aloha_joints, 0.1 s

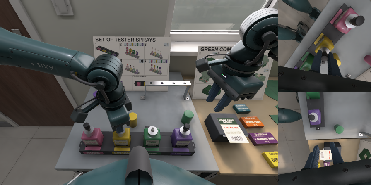R joints 90 60 -73 126 -80 104 -34, 353 -232 223, 0 -1 -100, 98 18 -1, 30. L joints 108 28 -105 126 -81 75 -150, 317 66 152, 0 0 -100, 90 43 0, 17. Torso joints 376. Base. Head 0 45. Camera 111 0 507, 71 0 -70, 0 -100 0
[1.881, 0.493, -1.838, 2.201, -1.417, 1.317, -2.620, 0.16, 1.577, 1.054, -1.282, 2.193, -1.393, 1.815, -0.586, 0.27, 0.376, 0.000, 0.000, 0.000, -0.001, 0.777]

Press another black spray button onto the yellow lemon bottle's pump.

[1.880, 0.493, -1.839, 2.200, -1.420, 1.316, -2.619, 0.09, 1.577, 1.053, -1.282, 2.192, -1.392, 1.815, -0.587, 0.27, 0.376, 0.000, 0.000, 0.000, -0.001, 0.777]
